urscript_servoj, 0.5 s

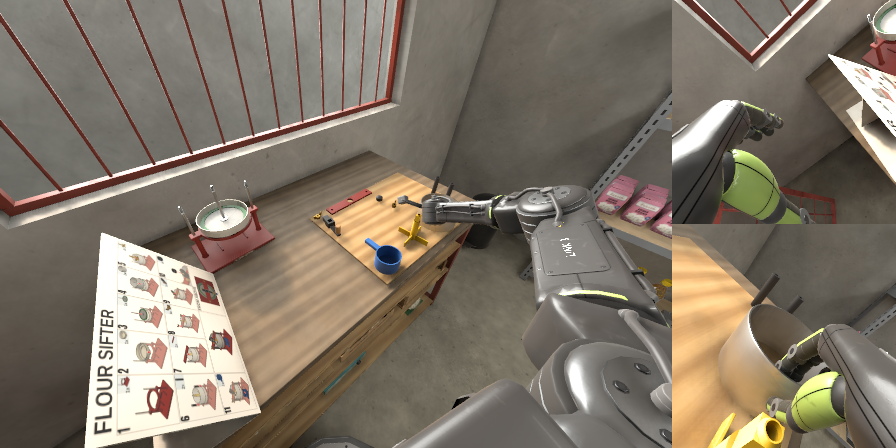R joints 81 58 -121 62 30 -48 112, 556 -633 65, 18 -29 -94, 48 -81 34, 10, tips 15 34 125, 24 58 126, 6 58 126, -10 41 66, -21 39 59. L joints 83 77 -38 125 83 -106 51, 375 344 415, 1 0 -100, -98 -17 -1, 96, tips 15 12 123, 21 -106 124, 4 -106 125, -13 -107 122, -28 -104 102. Torso joints 464. Base. Head -25 42. Camera 98 -36 640, 67 -31 -67, -42 -91 0
servoj([1.4107, 1.0181, -2.1137, 1.0828, 0.5277, -0.8314, 1.9568]) # right
rq_move(230) # right
set_thumb([0.015, 0.034, 0.125]) # right
set_index([0.024, 0.058, 0.126]) # right
set_middle([0.006, 0.058, 0.126]) # right
set_ring([-0.010, 0.041, 0.066]) # right
set_little([-0.021, 0.039, 0.059]) # right
servoj([1.4542, 1.3411, -0.6712, 2.1841, 1.4442, -1.8508, 0.8864]) # left
rq_move(0) # left
set_thumb([0.015, 0.012, 0.123]) # left
set_index([0.021, -0.106, 0.124]) # left
set_middle([0.004, -0.106, 0.125]) # left
set_ring([-0.013, -0.107, 0.122]) # left
set_little([-0.028, -0.104, 0.102]) # left
set_torso([0.464])
set_base([0.000, 0.000, 0.0000])
set_head([-0.4350, 0.7325])

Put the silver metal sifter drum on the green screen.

servoj([1.4121, 1.0203, -2.1136, 1.0839, 0.5273, -0.8316, 1.9557]) # right
rq_move(255) # right
set_thumb([0.016, 0.048, 0.120]) # right
set_index([0.022, 0.049, 0.123]) # right
set_middle([0.005, 0.049, 0.123]) # right
set_ring([-0.010, 0.041, 0.064]) # right
set_little([-0.021, 0.040, 0.058]) # right
set_base([0.000, 0.000, -0.0002])
